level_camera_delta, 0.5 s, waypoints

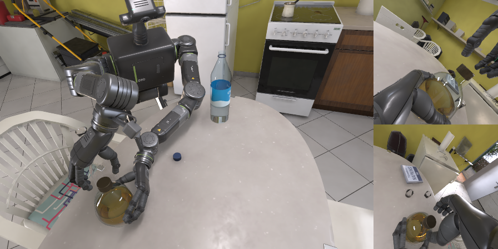R -241 437 323, 0 100 0, -81 0 -59, 54, tips 15 13 124, 21 82 125, 4 82 125, -12 82 122, -27 83 109. L -243 569 327, -73 20 -66, -67 0 74, 96, tips 16 14 122, 22 -110 123, 4 -107 124, -13 -105 122, -27 -98 106. Camera 1376, -4 65 76, 100 7 0

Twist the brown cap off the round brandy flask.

R497528499500517500496t500502500i500497501m500497500r500498500l500499500 L500501499500500500496t493473502i498528506m501513501r502508502l499496499
